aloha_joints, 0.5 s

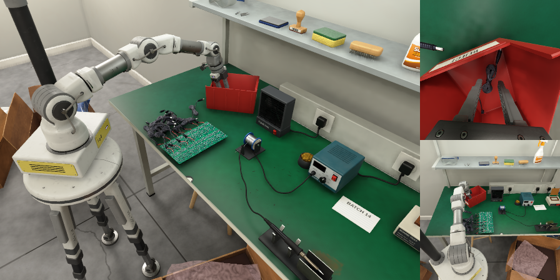R joints -54 75 -11 37 -2 56 86, 523 538 39, 29 3 -96, 51 84 18, 36. Torso joints 237. Camera 583 -705 800, -8 76 -65, 99 11 -1
[-0.950, 1.305, -0.200, 0.651, -0.027, 0.983, 1.498, 0.45, 0.237]

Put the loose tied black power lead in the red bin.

[-0.969, 1.192, -0.220, 0.681, -0.042, 1.060, 1.496, 0.45, 0.237]
